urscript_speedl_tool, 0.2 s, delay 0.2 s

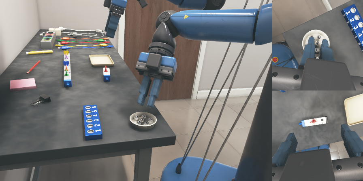R -91 134 832, -27 96 -4, -17 0 99, 94. L 40 250 498, -25 79 -56, -92 -1 39, 15. Camera 1049, 2 40 91, 100 -6 0

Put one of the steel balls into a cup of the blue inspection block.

speedl(in_tool([0.000, 0.000, 0.000, 0.00, 0.00, 0.00]), a=5) # right
rq_move(0) # right
speedl(in_tool([0.000, 0.000, 0.000, 0.00, 0.00, 0.00]), a=5) # left
rq_move(214) # left
